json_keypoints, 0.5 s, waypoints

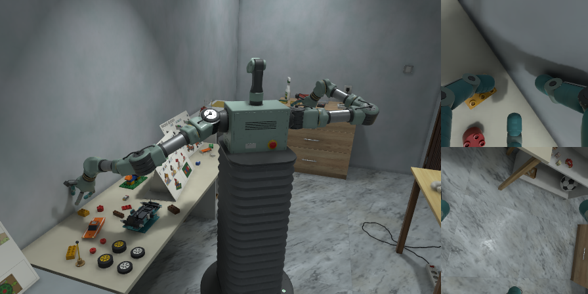R 346 -380 393, 51 30 -81, 70 -69 19, 142, tips 0 -82 147, 71 41 147, -71 41 147. L 103 861 89, 29 46 -84, 43 72 54, 50, tips 0 34 147, 28 -16 147, -29 -17 147. Base. Camera -1353 449 901, 91 -19 -37, -20 -98 2
{"right": {"points": [284.6, -415.3, 490.2, 289.5, -323.6, 378.3, 402.3, -436.0, 408.4], "thumb": [0.0, -81.8, 146.7], "index": [70.7, 40.8, 146.7], "middle": [-70.7, 40.8, 146.7]}, "left": {"points": [68.7, 805.6, 189.7, 118.5, 886.2, 108.1, 88.0, 835.5, 69.8], "thumb": [0.0, 33.8, 146.9], "index": [28.4, -16.4, 146.9], "middle": [-28.6, -16.6, 146.9]}, "base": [0.0, 0.0, 0.000]}

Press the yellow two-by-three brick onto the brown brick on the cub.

{"right": {"points": [284.9, -415.5, 490.2, 289.7, -323.7, 378.3, 402.4, -436.2, 408.3]}, "left": {"points": [59.7, 813.2, 161.3, 118.1, 891.7, 83.3, 83.9, 845.0, 42.7], "thumb": [0.0, 34.0, 147.0], "index": [28.8, -16.5, 147.0], "middle": [-28.9, -16.7, 146.9]}, "base": [0.1, 0.0, 0.000]}
